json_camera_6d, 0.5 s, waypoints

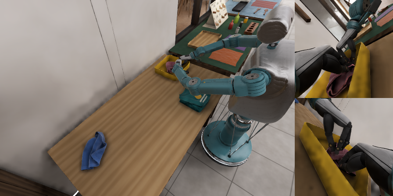R 307 -303 1429, -33 68 66, -94 -32 -14, 0, tips 14 42 124, 21 50 125, 5 47 125. L 288 -286 1382, 15 20 97, -8 98 -19, 0, tips 12 -39 125, 21 -51 126, 4 -48 124. Base. Camera 1719, -7 -66 -75
{"right": {"position": [0.307, -0.303, 1.429], "rotation": [-0.117, 0.663, -0.740, -0.937, -0.321, -0.139], "gripper": 0.000, "thumb": [0.014, 0.042, 0.124], "index": [0.021, 0.050, 0.125], "middle": [0.005, 0.047, 0.125]}, "left": {"position": [0.288, -0.286, 1.382], "rotation": [0.985, 0.051, -0.165, -0.083, 0.978, -0.194], "gripper": 0.000, "thumb": [0.012, -0.039, 0.125], "index": [0.021, -0.051, 0.126], "middle": [0.004, -0.048, 0.124]}, "base": [0.000, 0.000, 0.000]}

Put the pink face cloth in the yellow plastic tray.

{"right": {"position": [0.307, -0.303, 1.429], "rotation": [-0.117, 0.662, -0.740, -0.937, -0.321, -0.139], "gripper": 0.000, "thumb": [0.016, 0.052, 0.120], "index": [0.020, 0.043, 0.122], "middle": [0.005, 0.044, 0.123]}, "left": {"position": [0.295, -0.278, 1.392], "rotation": [0.981, 0.036, -0.192, -0.073, 0.979, -0.189], "gripper": 0.000, "thumb": [0.017, -0.055, 0.120], "index": [0.020, -0.038, 0.121], "middle": [0.004, -0.046, 0.123]}, "base": [0.000, 0.000, 0.000]}
